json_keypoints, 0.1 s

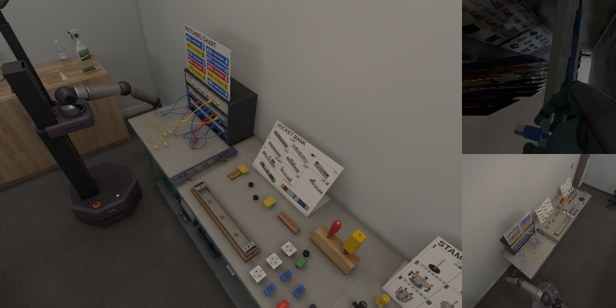R 577 10 565, -58 -49 -65, 66 -75 -2, 15, tips 15 26 124, 15 67 125, 6 44 74, -10 40 66, -22 39 59. Base. Camera 161 -1588 1842, 40 59 -70, 84 -55 2
{"arm": {"points": [647.1, 69.6, 642.1, 565.9, 23.5, 564.9, 588.5, -2.6, 564.3], "thumb": [15.3, 26.0, 124.4], "index": [15.1, 67.4, 125.2], "middle": [6.4, 43.8, 73.8], "ring": [-10.0, 40.1, 65.9], "little": [-21.6, 38.9, 59.3]}, "base": [0.0, 0.0, 0.000]}

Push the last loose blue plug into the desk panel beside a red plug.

{"arm": {"points": [646.7, 69.4, 642.2, 567.6, 20.8, 564.9, 586.0, -0.4, 564.4], "thumb": [15.3, 31.0, 124.4], "index": [15.1, 63.4, 125.2], "middle": [6.4, 43.9, 73.3], "ring": [-10.0, 40.3, 65.6], "little": [-21.0, 38.8, 58.9]}, "base": [0.0, -0.2, 0.000]}
